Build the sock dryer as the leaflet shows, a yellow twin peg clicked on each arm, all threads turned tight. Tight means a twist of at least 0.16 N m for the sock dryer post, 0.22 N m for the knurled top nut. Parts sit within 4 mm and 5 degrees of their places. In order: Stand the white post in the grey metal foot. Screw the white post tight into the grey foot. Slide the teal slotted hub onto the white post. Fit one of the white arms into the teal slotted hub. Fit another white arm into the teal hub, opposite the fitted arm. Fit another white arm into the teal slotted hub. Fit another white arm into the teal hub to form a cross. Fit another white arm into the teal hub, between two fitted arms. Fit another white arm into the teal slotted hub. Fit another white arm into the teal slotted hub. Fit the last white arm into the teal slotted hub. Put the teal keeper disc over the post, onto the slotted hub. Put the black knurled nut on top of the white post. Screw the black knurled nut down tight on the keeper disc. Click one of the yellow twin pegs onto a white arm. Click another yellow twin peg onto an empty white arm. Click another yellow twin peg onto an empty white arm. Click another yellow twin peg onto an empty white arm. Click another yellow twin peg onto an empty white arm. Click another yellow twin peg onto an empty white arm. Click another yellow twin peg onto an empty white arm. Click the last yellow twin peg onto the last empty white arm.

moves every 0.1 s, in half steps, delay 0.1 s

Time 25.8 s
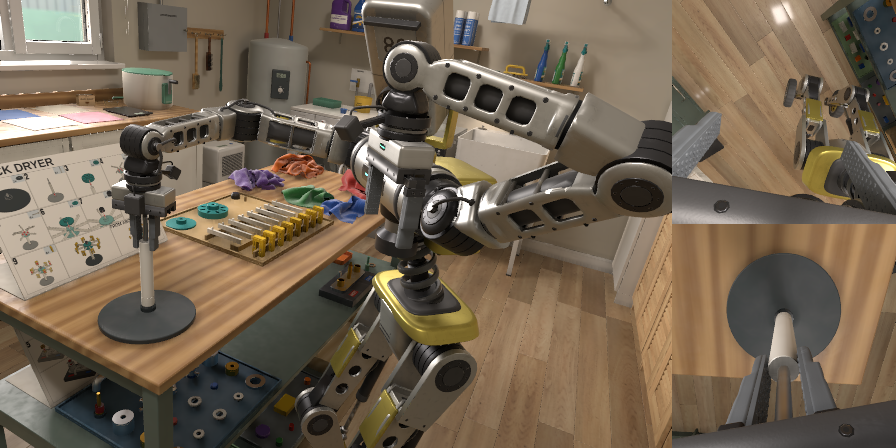C522 R416617475500600500599500483029e452558538 L526565407500600500471500596110e590527377

hold
R500502500500492500500
R500502500500454500500
R500500500500414500500
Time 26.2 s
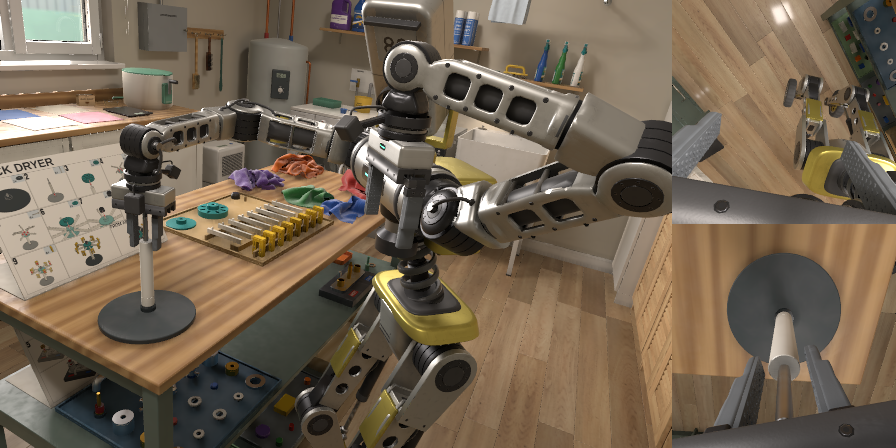C522 R416616475500600500599500485038e452558538 L526565407500600500471500596110e590527377

R500500500500396500500
R500500500500392500500
R500500500500392500500
R500500500500392500500
